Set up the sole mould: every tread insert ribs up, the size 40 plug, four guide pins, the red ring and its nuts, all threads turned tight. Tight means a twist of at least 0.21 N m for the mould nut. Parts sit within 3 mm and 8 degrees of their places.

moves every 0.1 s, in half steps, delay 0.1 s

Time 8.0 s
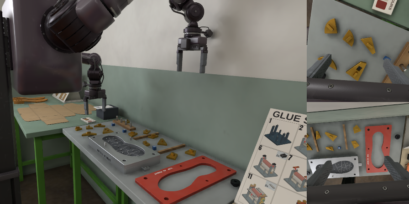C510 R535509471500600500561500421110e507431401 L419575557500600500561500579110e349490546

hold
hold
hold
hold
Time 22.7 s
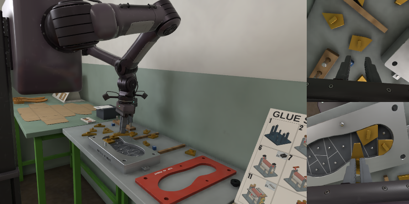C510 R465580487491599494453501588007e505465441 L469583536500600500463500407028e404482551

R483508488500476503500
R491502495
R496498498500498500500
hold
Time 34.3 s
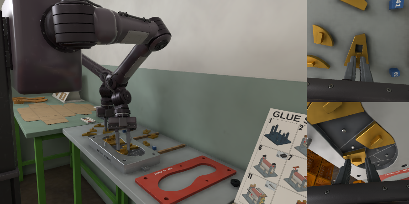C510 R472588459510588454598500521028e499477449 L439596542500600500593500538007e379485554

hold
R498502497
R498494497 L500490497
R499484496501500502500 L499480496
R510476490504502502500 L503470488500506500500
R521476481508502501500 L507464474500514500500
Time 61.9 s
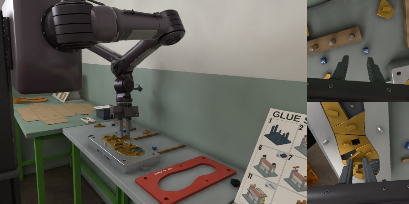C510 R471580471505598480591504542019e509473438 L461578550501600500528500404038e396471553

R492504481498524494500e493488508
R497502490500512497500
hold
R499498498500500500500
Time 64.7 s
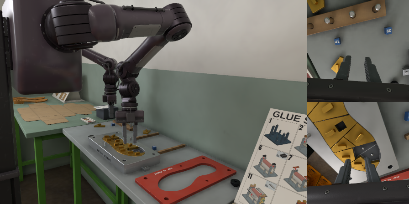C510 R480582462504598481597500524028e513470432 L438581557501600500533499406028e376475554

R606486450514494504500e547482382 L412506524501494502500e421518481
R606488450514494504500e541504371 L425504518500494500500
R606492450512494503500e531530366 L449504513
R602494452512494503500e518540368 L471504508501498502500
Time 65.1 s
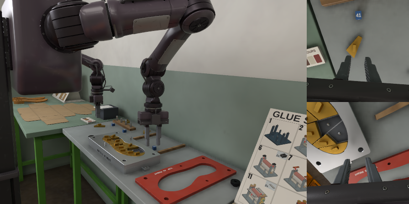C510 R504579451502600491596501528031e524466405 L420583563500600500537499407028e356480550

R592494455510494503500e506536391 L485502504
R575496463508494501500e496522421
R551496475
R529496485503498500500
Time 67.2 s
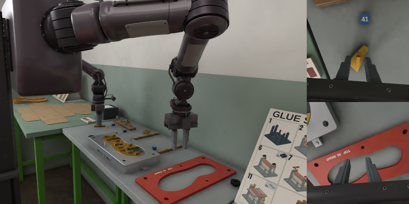C510 R525578441500600500594500533031e525473376 L422596566500600500538500407028e363483552

hold
hold
L499496498
L499492498
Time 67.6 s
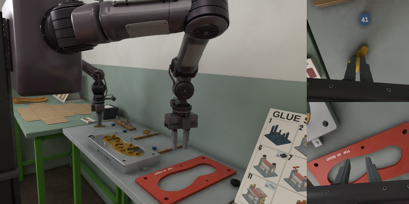C510 R525578441500600500594500533031e525473376 L422596566500600500538500407007e363483552

L499484496
L506478488500498500500
L513476477500496500500
L525474455500492500500
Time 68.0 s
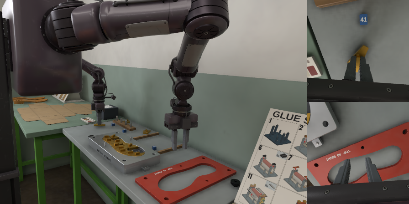C510 R525578441500600500594500533031e525473376 L423594565500600500538499408007e362483552

L538472435500488500500
L548472416500484500500
L556474403500480500500
L559476397500480500500
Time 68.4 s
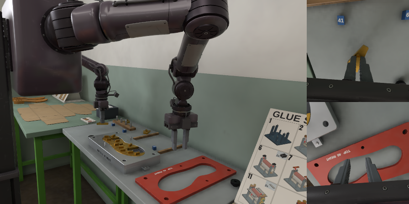C510 R525578441500600500594500533031e525473376 L431588552501600500546499411007e366482553

L558476396498480501500
L558478396498478501500
L559480397500478500500
L557484399500480500500
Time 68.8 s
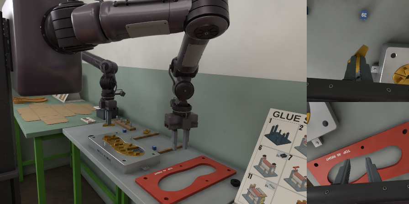C510 R525578441500600500594500533031e525473376 L444583529500600500560500420007e382483554

L557484399500480500500e609504483
L559486397500478500500e610506474
L559490397499478498500e614494461
Re501506504 L557494399499480498500e612490452
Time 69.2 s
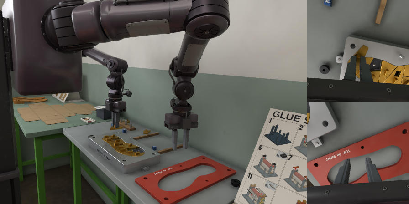C510 R525578441500600500594500533031e525472376 L457580506500600500572500430007e405485551

L557496399500480500500e608492443
L557500399500478500500e605494430
L557502401500480500500e593504424
L549504413499482498500e571516431
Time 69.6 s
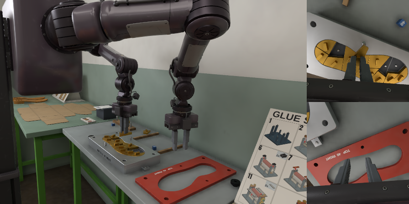C510 R525578441500600500594500533031e525473376 L471580484500600500582500443007e430483538

L538506429499486498500
L524508453499490498500
L515506473499494498500
L506502488
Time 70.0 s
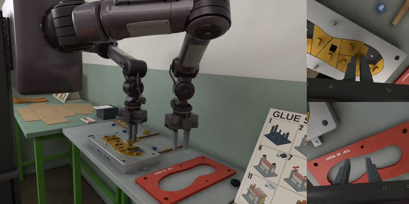C510 R525578441500600500594500533031e525473376 L480582468500600500588500452007e442486525

hold
hold
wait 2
L496498501
L495498504
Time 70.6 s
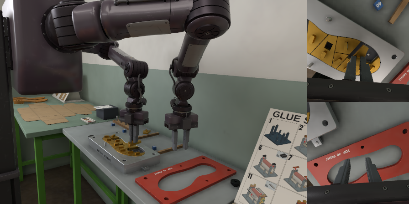C510 R525578441500600500594500533031e525473376 L481582466500600499588499453007e443487524

L495498504
hold
hold
L496504501503498500500
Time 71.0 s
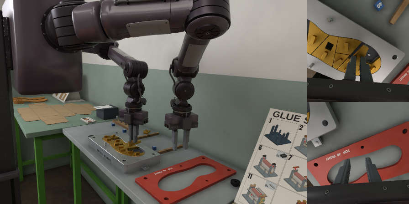C510 R525578441500600500594500533031e525473376 L481582467500600499588499453007e442487524

L496512501
L497518500
L496522501
L494522499
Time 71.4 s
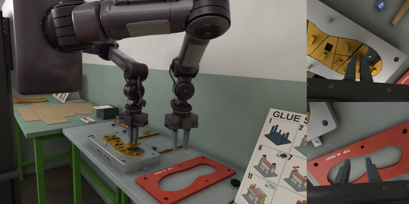C510 R525578441500600500594500533031e525473376 L481585467500600501589500454007e443488523

L497518500
L497512500
L497508500500498500510
hold
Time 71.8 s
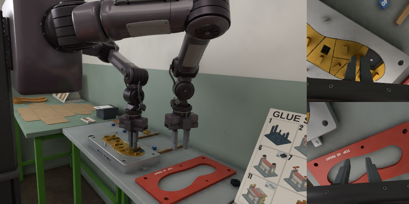C510 R525578441500600500594500533031e525473376 L481589466500600500589500454007e443491522

L497500502500500500500
hold
hold
L497500500
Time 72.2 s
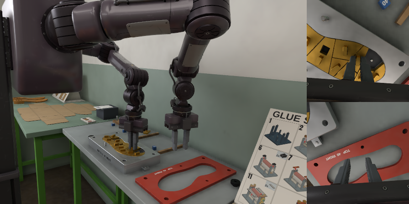C510 R525578441500600500594500533031e525473376 L481590467500600500589500454016e443491522

L497498500
L497492500
L498484501
L497478510500504497500
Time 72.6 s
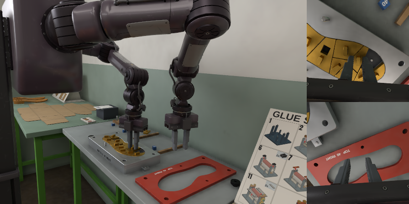C510 R525578441500600500594500533031e525473376 L481589467500600500589500454017e443491522

L497474525502508496500
L498474550504514492500
L499476572504522486521
L500480594508530484500
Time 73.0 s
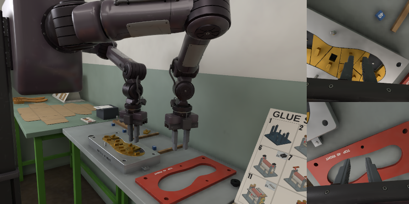C510 R525578441500600500594500533031e525473376 L481584475505600502585497447017e440486527

L500486610511534481500e436462561
L501490614511534481500e425468560
L502494616512534480500e417476556
L501498614514534482500e418482547
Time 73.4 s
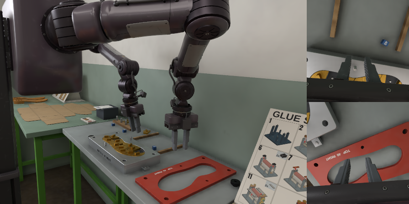C510 R525578441500600500594500533031e525473376 L482581499520598506568491427034e426479541

L502500616516534482500e419484539
R497500500 L502504616518534481500e421488532
L501504611519534482500e420504528
L501504598516530485500e426520523
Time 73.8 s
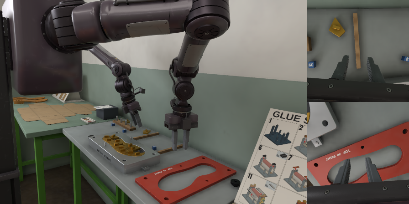C510 R525578441500600500594500533031e525473376 L483582524535593511545493411038e407475550

L499506580514524489500e441526516
L501504556511516491500e461522508
L500504533508510494500e478516505
L498502514e492508503
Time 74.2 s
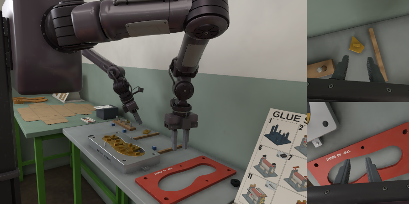C510 R525578441500600500594500533031e525473376 L483583540544589513530499405038e393479554

Le498506501
hold
hold
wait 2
L499500496
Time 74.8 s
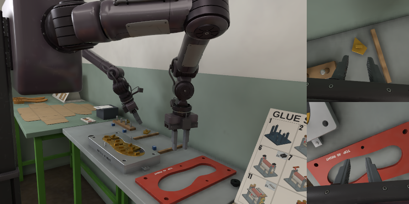C510 R525578441500600500594500533031e525473376 L483583541545588514529500404038e391481554

hold
hold
L499498498
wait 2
L518508504
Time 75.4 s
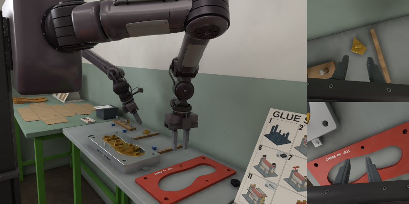C510 R525578441500600500594500533031e525473376 L483583541545588514529500404038e392481554

L536520510
L543528512
L539532510
L523530507
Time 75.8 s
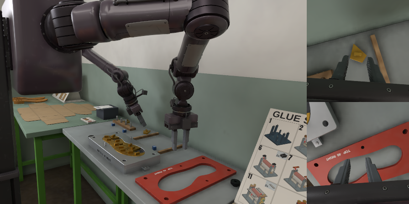C510 R525578441500600500594500533031e525473376 L490587543545588513529500404038e398483553

L510526503
L500520500
L496514498500502500462
hold
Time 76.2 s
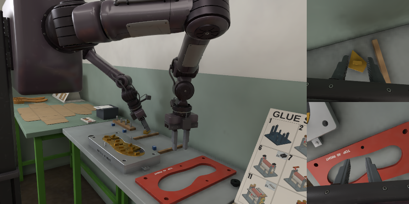C510 R525578441500600500594500533031e525473376 L494594544545588513529500404038e403487551

L498500501
hold
hold
hold
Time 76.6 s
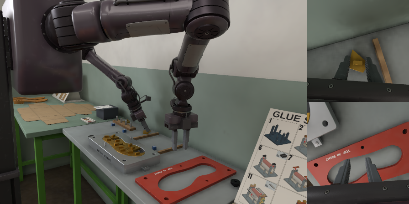C510 R525578441500600500594500533031e525473376 L494595544545588513528500404024e403488551

hold
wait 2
L497492500
L496486498500498500500
L495478494497494500500
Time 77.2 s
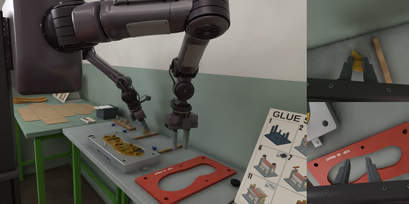C510 R525578441500600500594500533031e525473376 L493594544545588513528500404019e403487551

L493476488494486502500
L484474477489472509500e513490497
L474476467484460512500e518490496
L469476458481446512500e524496491
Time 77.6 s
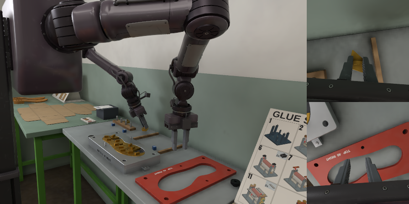C510 R525578441500600500594500533031e525473376 L491589540539591514543495410019e403485552

L464478452481436515500
L462480449484432515500
L461482447487430516500
L462484449490430516500
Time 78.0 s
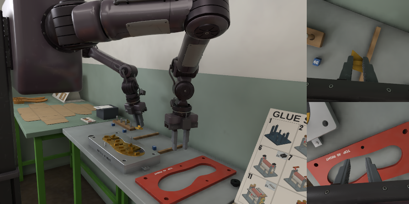C510 R525578441500600500594500533031e525473376 L483585530522596517581492442019e407485550

L461486447492430516500e552496479
L461486447497428515500e565472472
L461486447501428514500e568462467
Re501502504 L461488447504428515500e567462459
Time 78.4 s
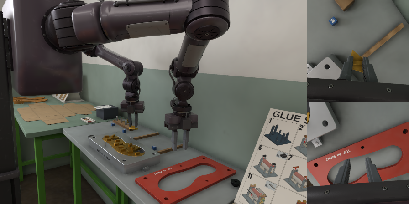C510 R525578441500600500594500533031e525473376 L475582519502598519600500492019e418484545

L460492450508430514500e565464454
L459494451511430514500e565468446
L460494450514430512500e557470447
L460496450519430511500e557472440
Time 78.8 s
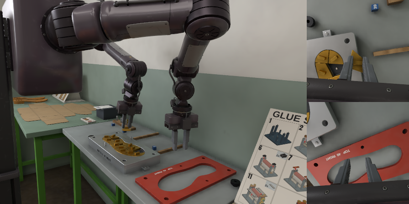C510 R525578441500600500594500533031e525473376 L467580508481596521589508545019e432476536

L460498450520432512500e553478438
L465500456520442509500e544486442
L473500465519452508500e534490450
L479502476514468504500e524498463
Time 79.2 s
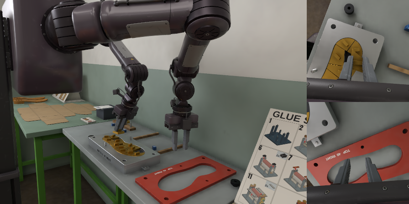C510 R525578441500600500594500533031e525473376 L460580498463590522558504581019e443471523

L486502486508480504500e514500479
hold
hold
L497498500
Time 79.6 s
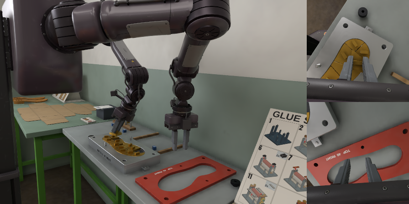C510 R525578441500600500594500533031e525473376 L458581495458588522547500588019e446470518

L497498500502500499500
hold
hold
hold
hold
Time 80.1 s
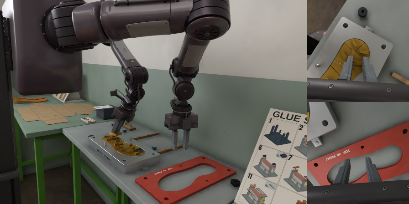C510 R525578441500600500594500533031e525473376 L458581495458588522547500588019e446470518

L497500502
L495500504
hold
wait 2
L497504500
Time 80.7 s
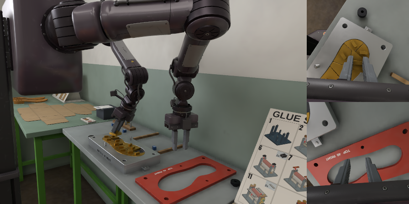C510 R525578441500600500594500533031e525473376 L457581495458588522547500588019e446470518

L498512497
L498520497497500500500
L496522498
L497522500
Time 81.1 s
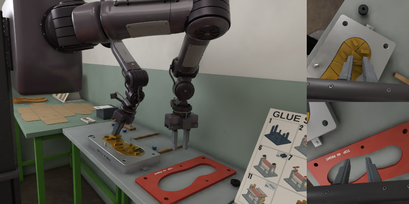C510 R525578441500600500594500533031e525473376 L457584495458588521547501588019e447472518

L497520500
L497516500
L497510500502500499510
L497506500500500500509
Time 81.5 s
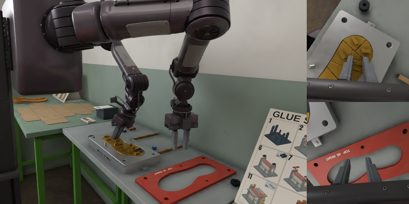C510 R525578441500600500594500533031e525473376 L457588495458588522547500589019e447476517

L497506500499500498500
hold
R497498502 L497500500
R492500509 L497492500
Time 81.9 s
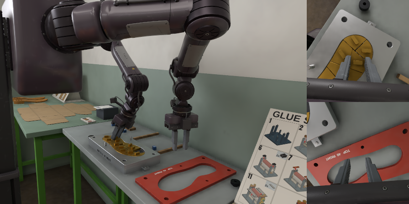C510 R525578441500600500594500533031e525473376 L457589495459588522547500588029e447476517

R486502521 L497482502
R479504542 L497476512502496496500
R472504561 L497474525505490493500
R461506579e504504586 L497478548509482488500
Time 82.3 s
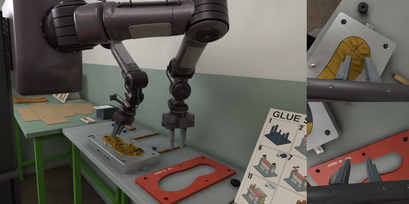C510 R522579448500600500594500533031e526474382 L458585496460589522545498590028e446474519

R455508592e498504601 L499482572512474480500
R454506597 L499484595515466473500
R452506597 L499488608516460469500e437472560
R452508594 L498490611516458469500
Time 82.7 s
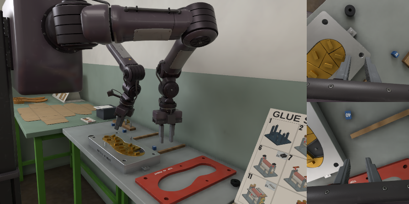C510 R513581468500600499594500533031e525476402 L458581514470593523522484596028e437468530

R455508592 L500492610515458468500
R462506581 L501494611514456466500e410510563
R468506566 L501496614511456466500e402534563
R476504544 L500500612510456467500e400546554
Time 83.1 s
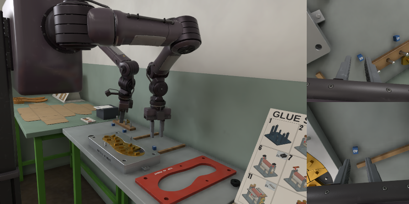C510 R504583488500600499594500533031e519480422 L459580539486596525484472595028e419466543

R484502525 L501500611507456467500e409542539
R493500511 L503500610507456467500e414538527
L503500610504456466500e425534518
L503500610501456466500e436522510
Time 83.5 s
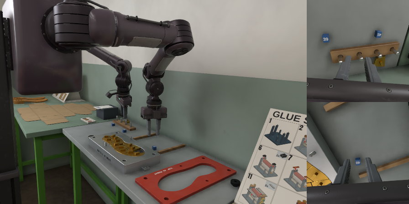C510 R501584493500600500594500533031e516481429 L459581565501596528446477581028e398474553

L503500607501458466500
L503502594501464469500
L502500577499470473500
L501500550498480481500
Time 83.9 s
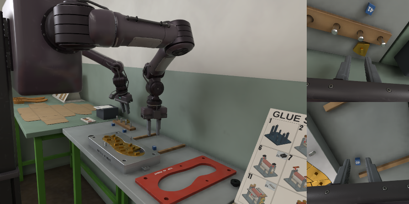C510 R502584493500600500594500533031e516481428 L459581588515594530421494560028e385479554

L504498528499488488500
L503498510
hold
hold
